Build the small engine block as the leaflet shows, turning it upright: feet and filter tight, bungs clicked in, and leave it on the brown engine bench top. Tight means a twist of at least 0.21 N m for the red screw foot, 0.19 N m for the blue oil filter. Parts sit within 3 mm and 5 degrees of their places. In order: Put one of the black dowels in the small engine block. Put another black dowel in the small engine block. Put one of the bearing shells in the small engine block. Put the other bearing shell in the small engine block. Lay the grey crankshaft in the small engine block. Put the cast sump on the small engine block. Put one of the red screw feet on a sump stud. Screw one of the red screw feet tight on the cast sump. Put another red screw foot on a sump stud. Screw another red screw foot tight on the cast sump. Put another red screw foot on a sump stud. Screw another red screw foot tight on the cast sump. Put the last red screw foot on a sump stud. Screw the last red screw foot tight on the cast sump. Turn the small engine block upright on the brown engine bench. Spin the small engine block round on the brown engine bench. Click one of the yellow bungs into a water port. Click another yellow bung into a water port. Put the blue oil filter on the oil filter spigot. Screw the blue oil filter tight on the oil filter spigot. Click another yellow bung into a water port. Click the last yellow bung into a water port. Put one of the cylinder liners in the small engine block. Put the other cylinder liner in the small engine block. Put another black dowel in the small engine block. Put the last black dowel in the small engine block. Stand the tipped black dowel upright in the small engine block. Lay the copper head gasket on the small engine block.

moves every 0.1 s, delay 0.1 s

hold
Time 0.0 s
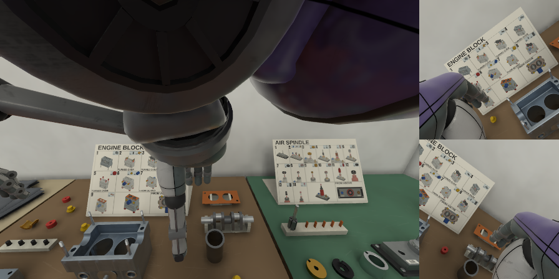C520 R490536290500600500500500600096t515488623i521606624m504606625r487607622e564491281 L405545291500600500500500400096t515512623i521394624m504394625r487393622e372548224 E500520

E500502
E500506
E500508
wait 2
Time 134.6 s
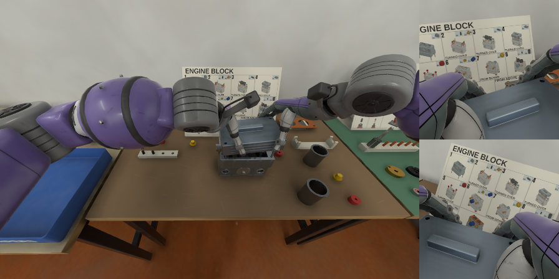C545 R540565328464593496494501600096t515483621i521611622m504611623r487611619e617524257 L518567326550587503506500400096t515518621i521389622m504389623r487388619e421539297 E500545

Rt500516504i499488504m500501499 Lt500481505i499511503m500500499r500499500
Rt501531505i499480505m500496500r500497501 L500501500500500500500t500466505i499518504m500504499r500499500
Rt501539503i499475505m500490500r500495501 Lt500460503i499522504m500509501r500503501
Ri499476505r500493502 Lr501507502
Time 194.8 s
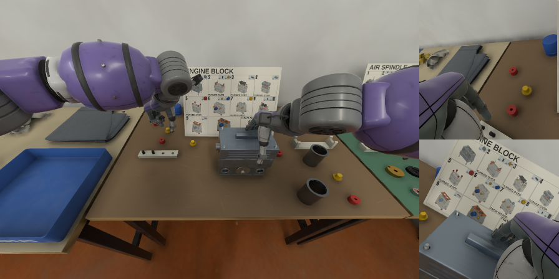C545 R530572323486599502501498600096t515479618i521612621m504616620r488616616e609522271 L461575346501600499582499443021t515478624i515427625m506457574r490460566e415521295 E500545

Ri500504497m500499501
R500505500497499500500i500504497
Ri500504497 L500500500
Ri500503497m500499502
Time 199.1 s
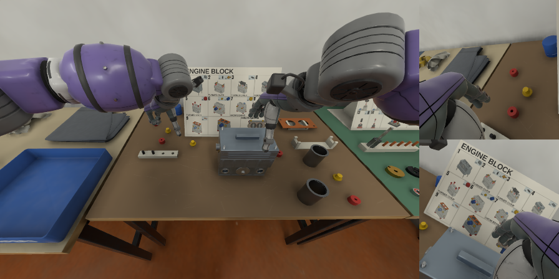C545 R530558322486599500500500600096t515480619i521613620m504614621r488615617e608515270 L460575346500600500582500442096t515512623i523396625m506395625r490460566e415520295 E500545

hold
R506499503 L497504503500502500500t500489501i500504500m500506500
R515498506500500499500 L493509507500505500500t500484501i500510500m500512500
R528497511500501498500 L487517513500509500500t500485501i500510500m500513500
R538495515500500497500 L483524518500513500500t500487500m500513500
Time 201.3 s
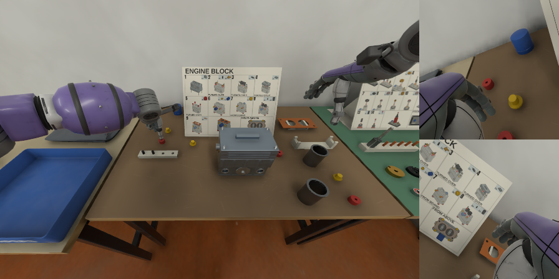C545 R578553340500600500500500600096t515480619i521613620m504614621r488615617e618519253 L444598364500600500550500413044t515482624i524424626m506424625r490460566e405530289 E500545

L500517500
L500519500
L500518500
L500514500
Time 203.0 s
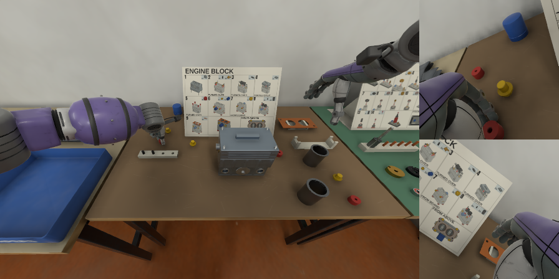C545 R578553340500600500500500600096t515480619i521613620m504614621r488615617e618519253 L444609364501600500550499413024t515474625i524436626m506435626r490460566e407536290 E500545

Lm500506500
Lt500494499i499505499m500502499r500500499
Lt501485496i499509497m500504497r500500497
Lt502484496i499508498
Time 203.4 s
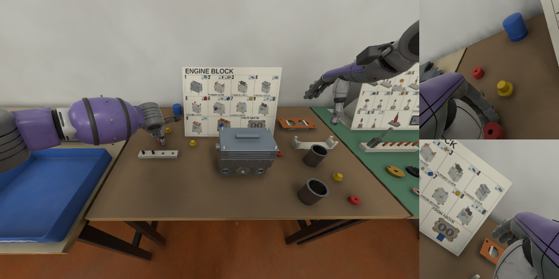C545 R578553340500600500500500600096t515480619i521613620m504614621r488615617e618519253 L444609364501600500550499413021t515475625i524438626m506438626r490460566e407536290 E500545

Lt502483495i499508497m500506497r500500497
L500499500i498509498r500500497
L500497500t502484496i498510497
L500493500t502484496r500500497
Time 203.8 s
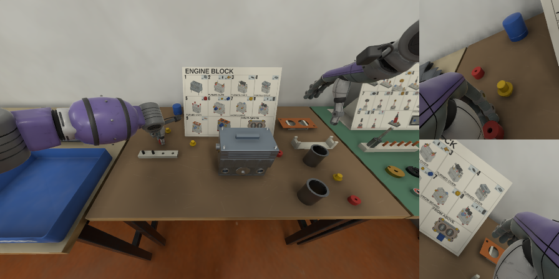C545 R578553340500600500500500600096t515480619i521613620m504614621r488615617e618519253 L444609364501600499550499413019t515472624i524438626m506438625r490460562e407536290 E500545

L500489500m499507497r500499497
L500488500
L500490500t503483495r500499497
L500494500i498511496
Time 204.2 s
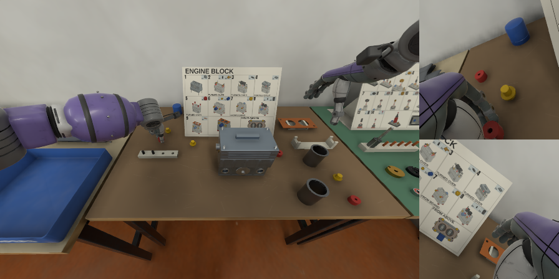C545 R578553340500600500500500600096t515480619i521613620m504614621r488615617e618519253 L444605364501600500550499413019t515472624i524438626m506438625r490459559e406535289 E500545

Lt503482495r500499498
hold
Lr500499499
Lt503481494i498512496r500499499
L503498498500499500500m500507497
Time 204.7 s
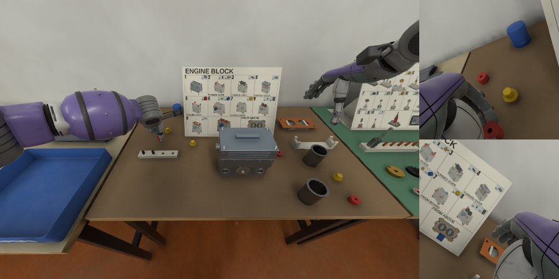C545 R578553340500600500500500600096t515480619i521613620m504614621r488615617e618519253 L444604364501600500550499413019t515472624i524438626m506438625r490458556e406534289 E500545

L508495495500497500500t503480494m500508497
L516489490500492500500e508493506
L525483483501487500500t502480494i498513496e513490509
R500500500 L533477478501484500500t503478493
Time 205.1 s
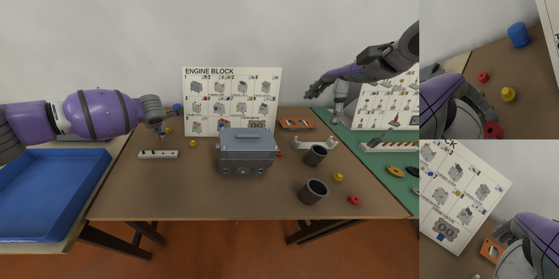C545 R578552340500600500500500600096t515480619i521613620m504614621r488615617e618519253 L447601361501600500555499416019t515472624i524438626m506438625r490457556e407533290 E500545

L536475476500482500500
L538474475500481500500i497514495
L539474474500481500500e532491515
L538474474500481500500e534484514
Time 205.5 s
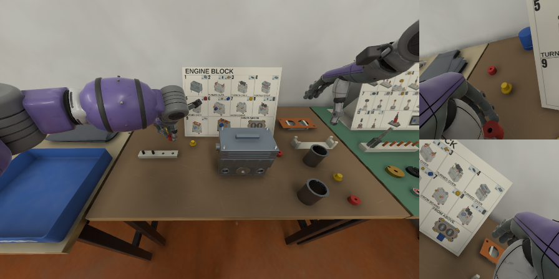C545 R578553340500600500500500600096t515480619i521613620m504614621r488615617e618519253 L462591352501600502574500433019t515472624i524438626m506438625r490457556e416530295 E500545

L538474475500481500500e539474513
L538474475500481500500e542467510
L538474475500481500500e544463506
Re500497499 L538474474500481500500e546462501
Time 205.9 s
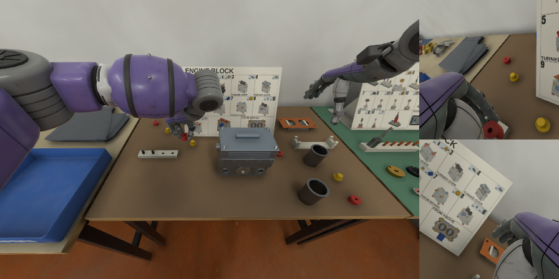C545 R578552340500600500500500600096t515480619i521613620m504614621r488615617e618519253 L480579339501600503591500459019t515472624i524438626m506438625r490457556e436516301 E500545

L538474475500481500500e546462496
L538473474500480499500e547466493
L538473475500480499500e543476492
L537476476500481500500e539491494
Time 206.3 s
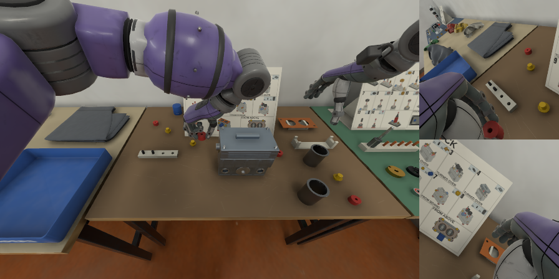C545 R578552340500600500500500600096t515480619i521613620m504614621r488615617e618518253 L496568328501600504599500486019t515472624i524438626m506438625r490457556e455502299 E500545

L536480476500483500500e538490491
L527490482500487499500e532482487
L513503491e520484489
L503510498500498500500e509494495
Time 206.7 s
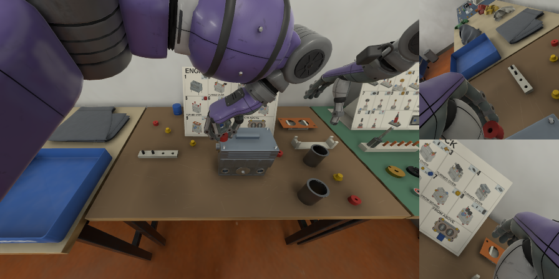C545 R578552340500600500500500600096t515480619i521613620m504614621r488615617e618518253 L509562320500600505600500508019t515472624i524438626m506438625r490457556e468496294 E500545

Le503499499
hold
Lt502479493
hold
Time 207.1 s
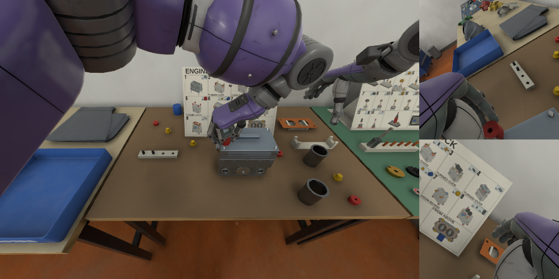C545 R578553340500600500500500600096t515480619i521613620m504614621r488615617e618518253 L509564320500600505600500509019t515472624i524438626m506438625r490457556e469496294 E500545

L499502500
L499507500499500500500
L499510500
L500509501
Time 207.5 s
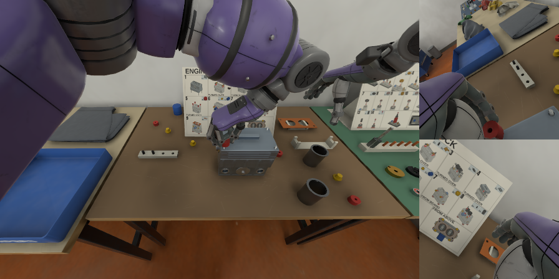C545 R578553340500600500500500600096t515480619i521613620m504614621r488615617e618518253 L509566320500600504600500509019t515472624i524438626m506438625r490457556e469497294 E500545

L500508500e502500499
L500507500e503498498
L500504500
hold
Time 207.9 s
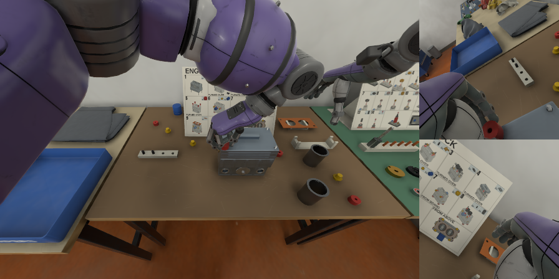C545 R578552340500600500500500600096t515480619i521613620m504614621r488615617e618518253 L508569320500600504600500509019t515472624i524438626m506438625r490457556e470498294 E500545

hold
L500503500500501500500
L500503500500508500500t502483495i498512496m501506498e495504503
L500503501499517499500t501486496i499511496m501504499e489507506
L500503501499532499500t501488497i499510496m501503499e478515511
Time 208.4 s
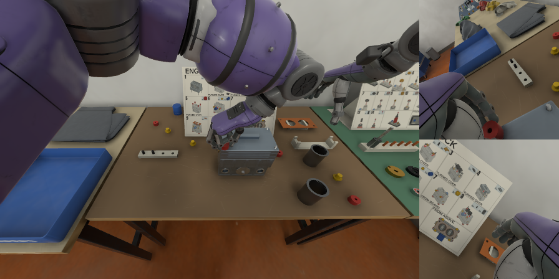C545 R578552340500600500500500600096t515480619i521613620m504614621r488615617e618518253 L508569320500600504600500501019t515472624i524438626m506438625r490457556e468499296 E500545

L500503501500545500500t501489497i499509497e468519513
L501502502500552500500t502489498i498508498m500502500
L501502502500553500500t502488498m500503500e466493501
L501502501500553499500t503485497i498509497m500504499
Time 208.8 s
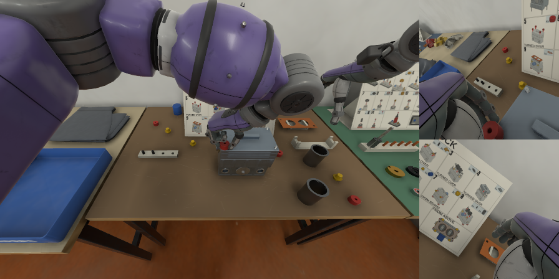C545 R578552340500600500500500600096t515480619i521613620m504614621r488615617e618518253 L508569320502600503586500448020t514473624i524439625m507438625r490457556e458502299 E500545

L501503501500552499500t503486497m500503499
L501503501500552500500t502488497i498508497
L502503501500552500500t502489498i498507498m500501500
L502503500499553500500t502490498
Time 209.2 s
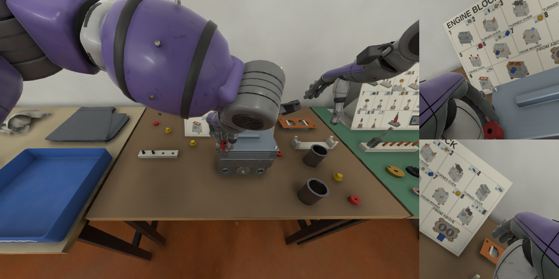C545 R578552340500600500500500600096t515480619i521613620m504614621r488615617e618518253 L509569320503600501517500401020t515474624i524439625m506439625r490457556e436501297 E500545

L501503500499553499500t502489498e453513491
L501503500500552499500i499507498
L501503499500550499500
L501503500500547499500t502490498e477510493
